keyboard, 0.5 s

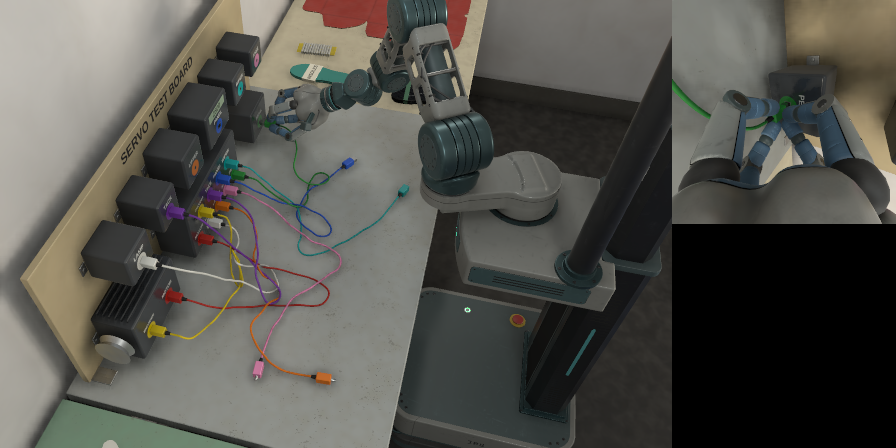R -146 1050 1240, -84 52 19, -15 -55 82, 11, tips 0 -22 155, 10 0 151, 0 9 150, -19 0 155. Base. Camera 1932, 1 76 65, 100 -1 0

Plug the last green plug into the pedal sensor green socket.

> a8 r1 w2 x11
